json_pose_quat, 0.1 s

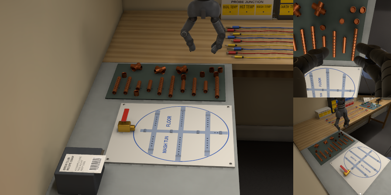R 755 -252 163, 0 0 -100, -89 -46 0, 54, tips 0 -39 177, 15 38 178, -15 38 178. Base. Camera -18 1129 913, 51 -68 -52, -82 -58 -5
{"arm": {"position": [0.755, -0.252, 0.163], "rotation": [0.000, -0.856, 0.518, 0.002], "gripper": 0.054, "thumb": [0.000, -0.039, 0.177], "index": [0.015, 0.038, 0.178], "middle": [-0.015, 0.038, 0.178]}, "base": [0.000, 0.000, 0.000]}

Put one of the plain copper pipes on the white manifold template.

{"arm": {"position": [0.744, -0.242, 0.116], "rotation": [0.001, -0.856, 0.517, 0.002], "gripper": 0.033, "thumb": [0.000, -0.027, 0.177], "index": [0.015, 0.027, 0.178], "middle": [-0.015, 0.027, 0.178]}}
